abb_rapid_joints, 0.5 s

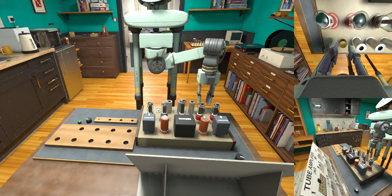R joints -98 101 71 120 71 101 156, 543 228 141, 0 0 -100, -4 -100 0, 31. Torso joints 611. Base. Camera 1203 -14 514, -88 -4 -48, -4 100 -2
MoveAbsJ [-97.6,100.7,70.7,120.0,70.7,100.8,156.2], vmax, fine, tool0;
g_MoveTo 30.9;
Set_torso [611.4];
Set_base [0.0,0.0,0.0];

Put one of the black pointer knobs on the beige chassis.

MoveAbsJ [-87.1,108.3,71.9,100.6,68.0,103.3,155.6], vmax, fine, tool0;
g_MoveTo 33.9;
Set_base [-0.2,0.1,0.0];
